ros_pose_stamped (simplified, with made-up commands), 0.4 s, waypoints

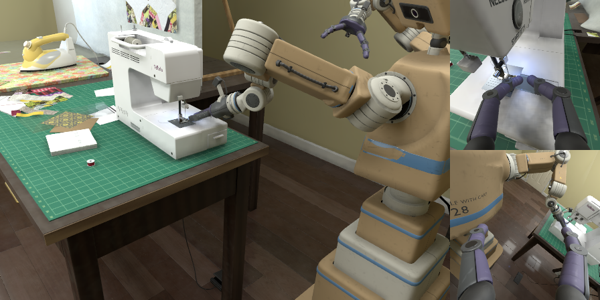R 325 -59 291, -34 84 -42, 80 49 35, 126, tips 0 -74 146, 0 74 147. L 526 390 90, 86 25 -45, 28 -96 0, 6, tips 0 11 146, 0 -11 146. Camera -311 1021 494, 66 -60 -44, -66 -75 3
right_pose: {position: {x: 0.3248, y: -0.0587, z: 0.2909}, orientation: {x: -0.326, y: -0.775, z: -0.384, w: 0.380}}
right_gripper: {position: 0.1261}
right_thumb: {thumb_x: 0.0000, thumb_y: -0.0744, thumb_z: 0.1461}
right_index: {index_x: 0.0000, index_y: 0.0736, index_z: 0.1467}
left_pose: {position: {x: 0.5263, y: 0.3902, z: 0.0897}, orientation: {x: -0.842, y: -0.120, z: -0.520, w: 0.072}}
left_gripper: {position: 0.0057}
left_thumb: {thumb_x: 0.0000, thumb_y: 0.0114, thumb_z: 0.1458}
left_index: {index_x: 0.0000, index_y: -0.0109, index_z: 0.1463}

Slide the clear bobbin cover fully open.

right_pose: {position: {x: 0.3240, y: -0.0600, z: 0.2910}, orientation: {x: -0.326, y: -0.775, z: -0.385, w: 0.380}}
left_pose: {position: {x: 0.5265, y: 0.3871, z: 0.0776}, orientation: {x: -0.842, y: -0.119, z: -0.521, w: 0.072}}
left_gripper: {position: 0.0077}
left_thumb: {thumb_x: 0.0000, thumb_y: 0.0118, thumb_z: 0.1459}
left_index: {index_x: 0.0000, index_y: -0.0119, index_z: 0.1467}
